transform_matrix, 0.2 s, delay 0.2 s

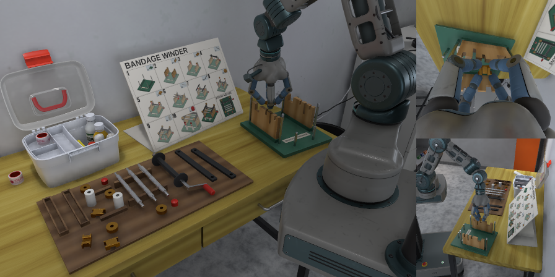R 393 -356 140, 0 -23 -97, 45 -87 21, 28, tips 0 -24 157, 24 0 157, 0 23 157, -24 0 157. Base. Camera 32 637 624, 44 -73 -52, -86 -52 0
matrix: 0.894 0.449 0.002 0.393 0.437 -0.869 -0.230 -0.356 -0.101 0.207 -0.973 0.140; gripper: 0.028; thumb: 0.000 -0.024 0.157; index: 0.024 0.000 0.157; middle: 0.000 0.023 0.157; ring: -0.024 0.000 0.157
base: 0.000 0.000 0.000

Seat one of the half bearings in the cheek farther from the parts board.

matrix: 0.951 0.310 0.000 0.374 0.298 -0.916 -0.269 -0.461 -0.083 0.255 -0.963 0.154; gripper: 0.013; thumb: 0.000 -0.019 0.155; index: 0.018 -0.001 0.155; middle: 0.000 0.016 0.155; ring: -0.017 -0.001 0.154
